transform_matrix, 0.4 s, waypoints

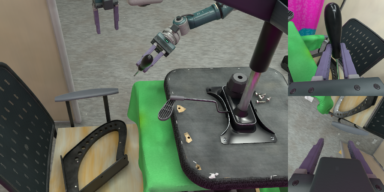R 264 -126 1007, 0 0 -100, 43 -90 0, 60. L 420 12 957, 75 -61 -25, -43 -74 51, 21. Camera 1210 28 1623, -70 -1 -72, -3 100 2
right matrix: 0.905 0.425 -0.001 0.264 0.425 -0.905 0.002 -0.126 0.000 -0.002 -1.000 1.007; gripper: 0.060
left matrix: 0.496 -0.433 0.753 0.420 0.273 -0.745 -0.609 0.012 0.824 0.507 -0.252 0.957; gripper: 0.021

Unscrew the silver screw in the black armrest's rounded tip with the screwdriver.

right matrix: 0.905 0.425 0.000 0.264 0.425 -0.905 0.002 -0.126 0.001 -0.002 -1.000 1.007
left matrix: 0.223 -0.815 0.534 0.353 0.023 -0.544 -0.839 -0.063 0.975 0.200 -0.102 0.955; gripper: 0.000
